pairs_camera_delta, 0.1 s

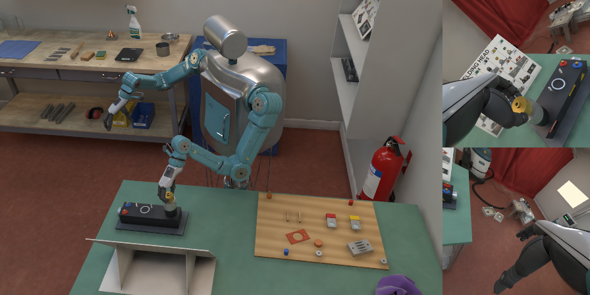R -489 -113 1772, 1 77 64, -83 37 -43, 96, tips 15 -12 123, 21 106 124, 4 106 125. L -215 194 1500, 2 77 64, 46 -57 68, 32, tips 15 -24 124, 24 -71 125, 6 -70 125. Base. Camera 1283, -1 -77 -64

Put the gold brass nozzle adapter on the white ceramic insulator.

R: position x=+0 y=+0 z=+0 | L: position x=+0 y=+1 z=-1 rotation rx=+0.3 ry=+16.3 rz=+13.4 grip=-15 thumb thumb_x=+2 thumb_y=-19 thumb_z=-5 index index_x=-1 index_y=+11 index_z=-3 middle middle_x=-1 middle_y=+8 middle_z=-2 | base forward=+0 left=+0 turn_left=+0.0
